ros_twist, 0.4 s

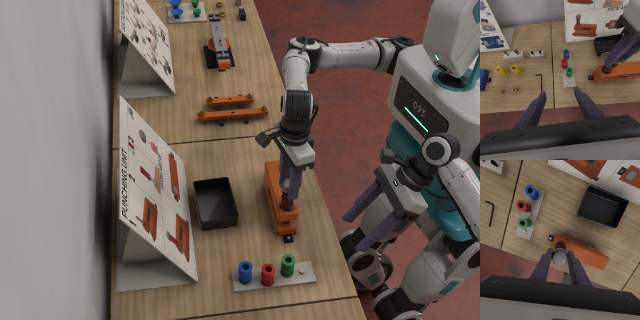R 495 13 150, 0 0 -100, 1 -100 0, 39. L 431 219 195, 52 -9 -85, -16 -99 0, 72. Base. Camera 958 847 1146, -27 -67 -69, -93 36 1

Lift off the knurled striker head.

right_twist: {linear: {x: 0.000, y: -0.001, z: 0.007}, angular: {x: 0.00, y: -0.01, z: 1.37}}
right_gripper: {position: 0.029}
left_twist: {linear: {x: 0.000, y: 0.000, z: 0.000}, angular: {x: 0.00, y: 0.00, z: 0.00}}
left_gripper: {position: 0.072}
cmd_vel: {linear: {x: 0.000, y: 0.000}, angular: {z: 0.000}}
